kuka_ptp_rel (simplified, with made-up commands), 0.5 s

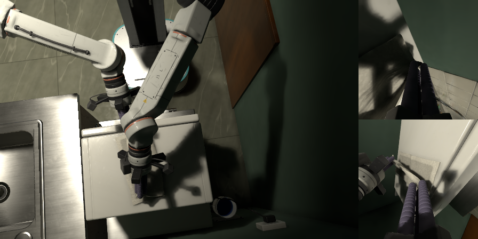R joints 123 34 60 114 36 67 101, 711 -73 1116, 78 8 -62, -22 -89 -39, 9. L joints 114 -4 45 50 -60 -42 -36, 912 -57 1113, 70 -15 -69, 68 -14 72, 9. Torso joints 769. Camera 926 58 2038, -24 4 -97, 14 99 1

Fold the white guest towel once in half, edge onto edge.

R: PTP_REL {A1 1.74, A2 -2.85, A3 2.07, A4 -1.48, A5 3.02, A6 1.58, A7 -1.47}
R: GRIP(4.2)
L: PTP_REL {A1 3.10, A2 3.47, A3 0.70, A4 3.21, A5 1.32, A6 -0.81, A7 -1.78}
L: GRIP(0.3)
